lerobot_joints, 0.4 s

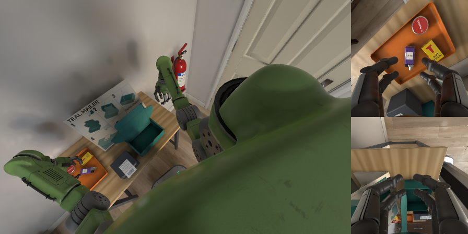R joints 15 3 60 46 74 -151 -141, 527 -270 180, -5 20 -98, -98 -22 0, 21, tips 18 -22 146, 18 16 146, -18 16 146, -18 -16 146. L joints 22 -5 47 63 131 133 -98, 478 360 103, 0 0 -100, 90 -45 0, 49, tips 18 33 147, 18 -32 147, -18 -32 147, -18 32 147. Torso joints 841. Base. Camera 84 -41 821, 39 -30 -87, -61 -79 0
{"right_j1.pos": 15.1, "right_j2.pos": 2.5, "right_j3.pos": 60.1, "right_j4.pos": 45.8, "right_j5.pos": 73.9, "right_j6.pos": -150.6, "right_j7.pos": -141.1, "right_grip.pos": 17, "right_thumb_x.pos": 18.4, "right_thumb_y.pos": -21.6, "right_thumb_z.pos": 146.0, "right_index_x.pos": 18.4, "right_index_y.pos": 15.6, "right_index_z.pos": 145.6, "right_middle_x.pos": -18.4, "right_middle_y.pos": 15.6, "right_middle_z.pos": 145.6, "right_ring_x.pos": -18.4, "right_ring_y.pos": -15.7, "right_ring_z.pos": 145.6, "left_j1.pos": 22.3, "left_j2.pos": -4.8, "left_j3.pos": 46.9, "left_j4.pos": 63.2, "left_j5.pos": 130.7, "left_j6.pos": 133.5, "left_j7.pos": -98.1, "left_grip.pos": 39, "left_thumb_x.pos": 18.4, "left_thumb_y.pos": 33.0, "left_thumb_z.pos": 146.6, "left_index_x.pos": 18.4, "left_index_y.pos": -32.3, "left_index_z.pos": 146.7, "left_middle_x.pos": -18.4, "left_middle_y.pos": -32.3, "left_middle_z.pos": 146.7, "left_ring_x.pos": -18.4, "left_ring_y.pos": 32.3, "left_ring_z.pos": 146.7, "t1.pos": 841.3, "forward.pos": 0.0, "left.pos": 0.0, "turn_left.pos": 0.0}

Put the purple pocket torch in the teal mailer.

{"right_j1.pos": 15.1, "right_j2.pos": 2.3, "right_j3.pos": 60.3, "right_j4.pos": 45.9, "right_j5.pos": 74.0, "right_j6.pos": -150.6, "right_j7.pos": -141.1, "right_grip.pos": 15, "right_thumb_x.pos": 18.4, "right_thumb_y.pos": -19.6, "right_thumb_z.pos": 146.6, "right_index_x.pos": 18.4, "right_index_y.pos": 16.8, "right_index_z.pos": 145.8, "right_middle_x.pos": -18.4, "right_middle_y.pos": 16.8, "right_middle_z.pos": 145.8, "right_ring_x.pos": -18.4, "right_ring_y.pos": -16.4, "right_ring_z.pos": 146.3, "left_j1.pos": 21.3, "left_j2.pos": -5.0, "left_j3.pos": 38.9, "left_j4.pos": 65.1, "left_j5.pos": 138.0, "left_j6.pos": 122.2, "left_j7.pos": -91.2, "left_grip.pos": 43, "left_thumb_x.pos": 18.4, "left_thumb_y.pos": 35.6, "left_thumb_z.pos": 146.7, "left_index_x.pos": 18.4, "left_index_y.pos": -35.4, "left_index_z.pos": 146.8, "left_middle_x.pos": -18.4, "left_middle_y.pos": -35.4, "left_middle_z.pos": 146.8, "left_ring_x.pos": -18.4, "left_ring_y.pos": 35.4, "left_ring_z.pos": 146.7, "t1.pos": 841.3, "forward.pos": 0.1, "left.pos": -0.1, "turn_left.pos": 0.0}
